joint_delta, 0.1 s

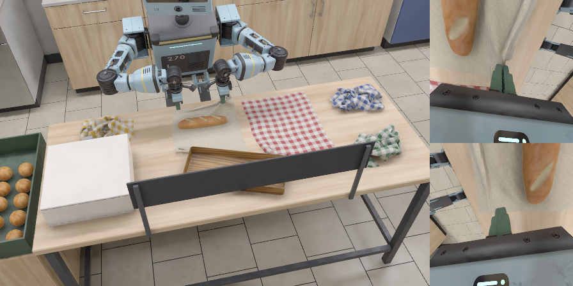R joints 115 30 -84 115 93 -95 -5, 415 -90 68, -10 1 -100, 100 0 -10, 0. L joints 110 37 -78 118 91 -100 -10, 416 137 68, -9 1 -100, -100 1 9, 2. Torso joints 362. Base. Camera 1980 -170 1386, -69 11 -71, 20 98 -3

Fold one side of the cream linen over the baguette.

R499501499504497501503512 L500500500500500500501498 B500500500
